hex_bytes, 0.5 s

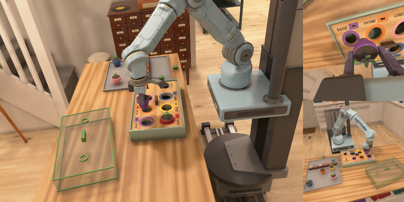R -106 611 880, 0 100 0, 1 0 100, 53. Base. Camera 760, -6 57 82, 99 11 0

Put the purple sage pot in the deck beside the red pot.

7AE64F9DE800800800516800800800
